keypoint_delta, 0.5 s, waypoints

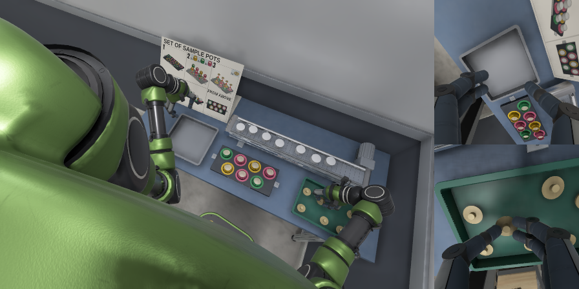R 437 878 154, 0 100 0, 84 0 -54, 15, tips 0 -16 144, 12 16 145, -12 16 145. L -146 725 503, 0 100 -1, 85 0 53, 53, tips 0 35 145, 12 -34 147, -12 -35 146. Base. Camera 928, 0 91 42, 100 0 0

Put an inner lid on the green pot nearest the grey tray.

R324469601512500492487500508t500507497i500494498m500494498 L500500500503500502496500498t500500500i500499500m500499500 B500500500
